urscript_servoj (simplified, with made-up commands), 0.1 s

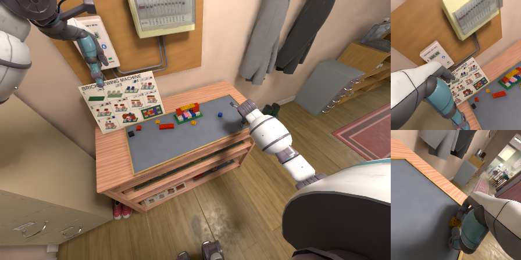R joints 24 37 -6 95 1 -91 78, 622 -560 778, 1 0 -100, 29 -96 0, 13, tips 24 34 133, 26 81 135, 9 54 92. L joints 87 39 -49 115 52 -105 55, 688 129 1249, 0 0 -100, -100 0 0, 119, tips 22 14 152, 30 -130 154, 6 -130 154. Torso joints 527. Camera 150 -25 1496, 59 -21 -78, -33 -94 0
right: servoj([0.4151, 0.6385, -0.1006, 1.6602, 0.0175, -1.5854, 1.3572])
right: rq_move(226)
right: set_thumb([0.024, 0.034, 0.133])
right: set_index([0.026, 0.081, 0.135])
right: set_middle([0.009, 0.054, 0.092])
left: servoj([1.5186, 0.6766, -0.8497, 2.0061, 0.9156, -1.8310, 0.9678])
left: rq_move(0)
left: set_thumb([0.022, 0.014, 0.152])
left: set_index([0.030, -0.130, 0.154])
left: set_middle([0.006, -0.130, 0.154])
set_torso([0.527])

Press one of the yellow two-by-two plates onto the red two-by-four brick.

right: servoj([0.4176, 0.6385, -0.1011, 1.6621, 0.0199, -1.5904, 1.3539])
right: rq_move(236)
right: set_thumb([0.024, 0.037, 0.132])
right: set_index([0.026, 0.078, 0.134])
right: set_middle([0.009, 0.054, 0.088])
